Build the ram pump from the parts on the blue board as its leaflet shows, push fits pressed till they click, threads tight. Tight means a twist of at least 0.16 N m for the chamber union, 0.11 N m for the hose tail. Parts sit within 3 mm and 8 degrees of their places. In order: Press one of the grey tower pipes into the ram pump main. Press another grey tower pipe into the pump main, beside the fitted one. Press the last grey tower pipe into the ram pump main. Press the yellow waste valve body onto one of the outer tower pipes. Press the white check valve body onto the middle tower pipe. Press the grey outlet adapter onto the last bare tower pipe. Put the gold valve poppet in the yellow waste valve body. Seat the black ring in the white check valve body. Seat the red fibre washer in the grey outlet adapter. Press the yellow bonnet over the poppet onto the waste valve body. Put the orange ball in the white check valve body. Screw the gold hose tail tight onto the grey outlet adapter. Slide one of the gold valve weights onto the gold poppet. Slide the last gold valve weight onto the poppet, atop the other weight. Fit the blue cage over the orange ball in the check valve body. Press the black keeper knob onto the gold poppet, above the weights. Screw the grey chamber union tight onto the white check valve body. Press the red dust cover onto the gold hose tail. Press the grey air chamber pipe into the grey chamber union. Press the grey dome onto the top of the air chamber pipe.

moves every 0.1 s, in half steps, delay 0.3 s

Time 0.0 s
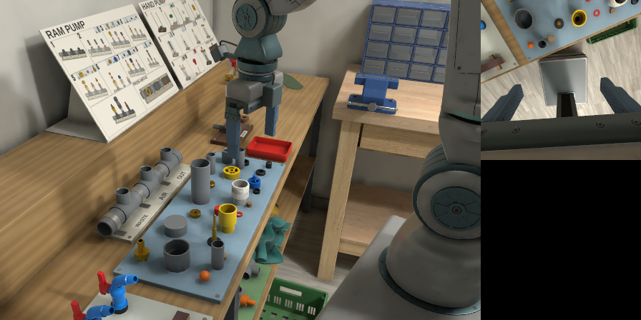C528 R508590433500600500558500582110e568484390

hold
B502500494
B509500480
B517499460
R499502504 B524499443
B527498435
R502500502 B527498437
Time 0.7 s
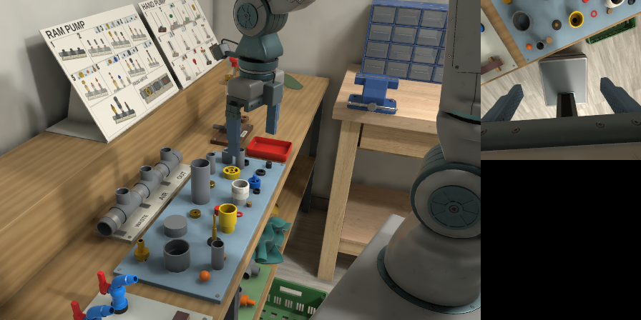C528 R508590438500600500562500579110e567484392

B524499445
B517499462
B509500481
R501498496
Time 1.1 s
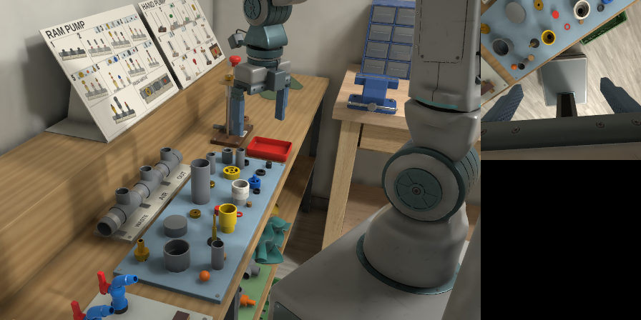C528 R513590460500600500575500567110e562484404

hold
R498500498
hold
R500500500
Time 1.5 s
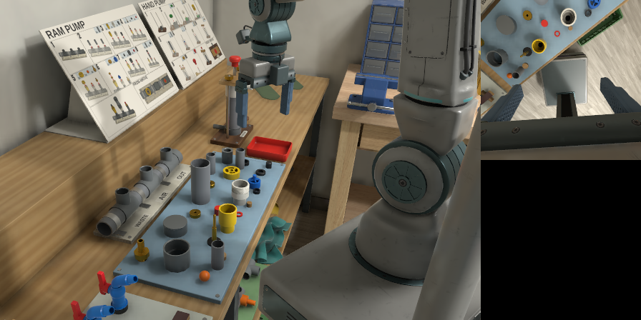C528 R514590463500600500577500564110e561484406

hold
hold
R488504479500500500489
R473510458500500500471
R459528435
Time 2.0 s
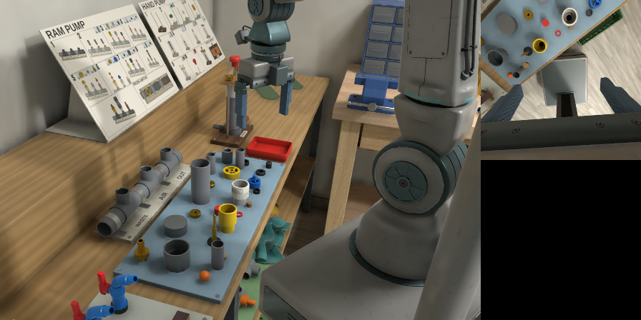C528 R514590463500600500577500564110e561484406

R453548426500500500485
R453568424
R457580429500498500488
R461588436
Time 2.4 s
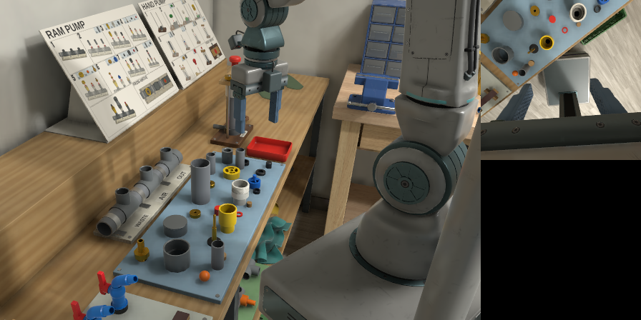C528 R508594454500600500577500564067e560484405

R463590440500500502489
R463584440
R463576438
R469580449
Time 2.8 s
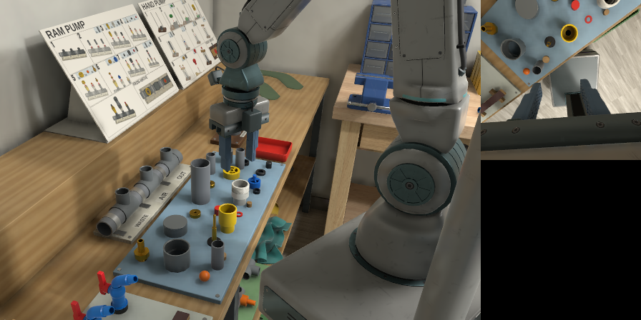C528 R500611440501600500576499564043e548487409

R478588465
R489580482
R496560491
R500532498
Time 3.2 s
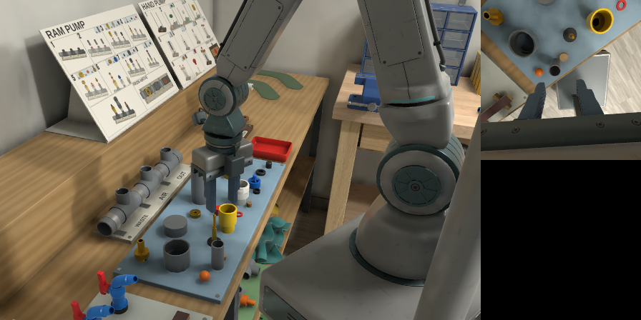C528 R493627428500600500577500564043e532493413

hold
hold
R500498500
hold
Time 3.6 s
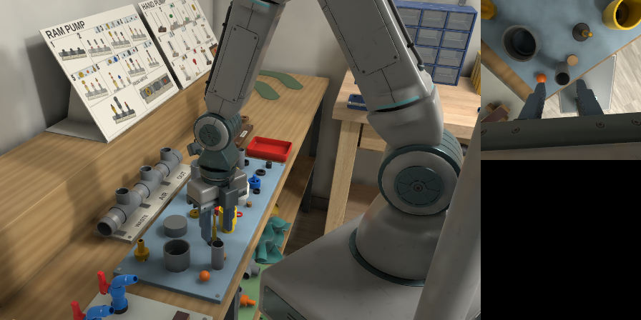C528 R492638427500600500577500564043e524498416

hold
R502516500
R504534501
R504548501
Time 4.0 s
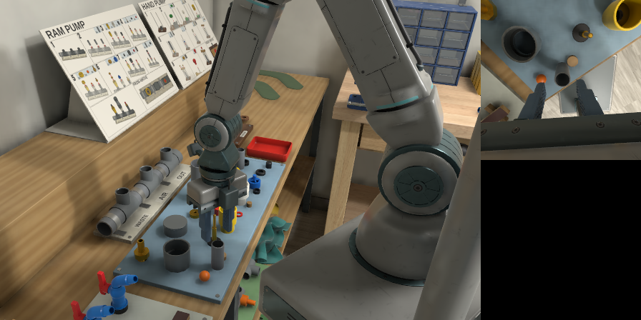C528 R492638427500600500577500564043e524497416

R502548500
R500540500
R500528500
R500514500
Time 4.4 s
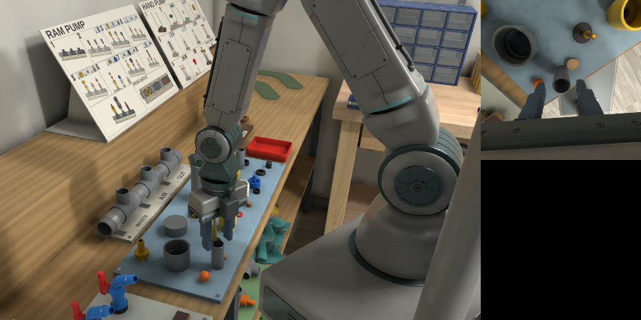C528 R493646427500600500577500564043e517503419

hold
hold
R500500500500500500460
R500500500500500500460
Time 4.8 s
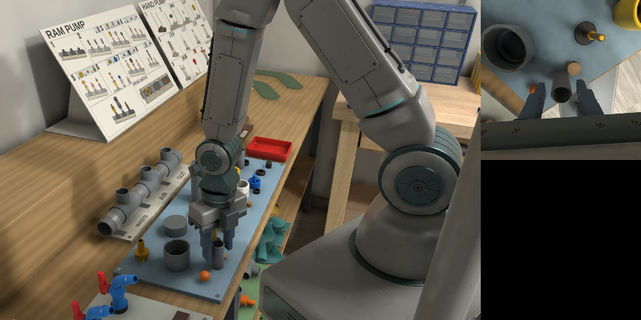C528 R493650427500600500577500564043e514506420

R500500500500500500469
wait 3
R500476502
R495452505500498500500
R474434519500496500500
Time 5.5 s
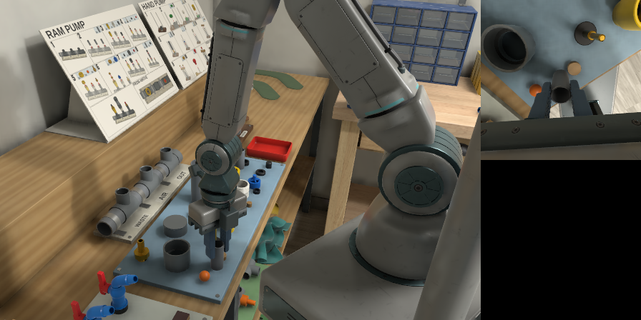C528 R493650427500600500577500564025e514506420

R448434537500492500500
R424446555500490500500
R415462563500490500500
R410476566500490500500
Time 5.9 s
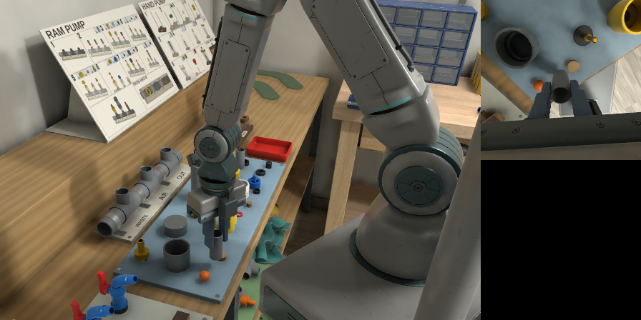C528 R490640429500600500575500566025e522499418

R406480568500490500500
R408484568500490500500
R408484568500490500500
R408484568502490500500
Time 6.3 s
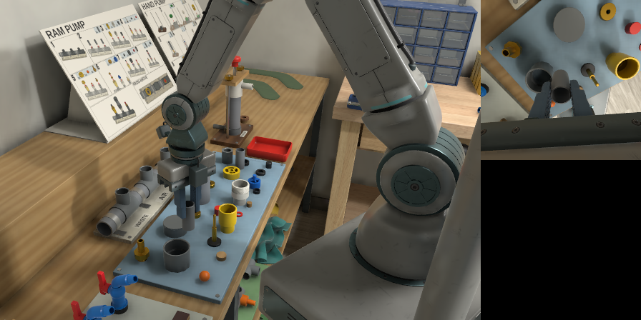C528 R472633442500600500570500571025e519503423

R408484568502490502500
R410484564502490502500
R415484563500490500500
R429488550
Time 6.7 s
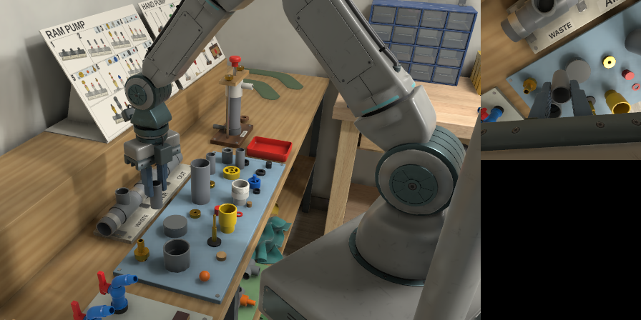C528 R453630455501600500565500576025e511512430

R451492535500496500500
R474496518
hold
hold
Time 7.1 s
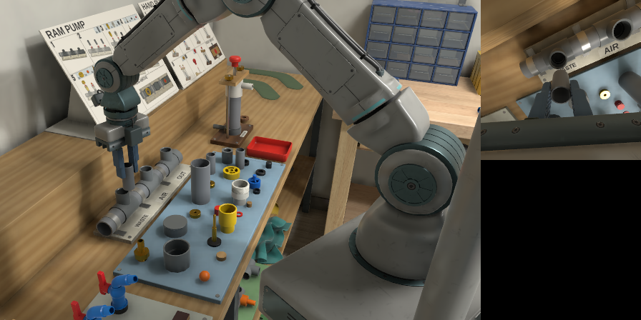C528 R437627466501600500561500579025e504522436

hold
R500514500
R498530500
R498536500
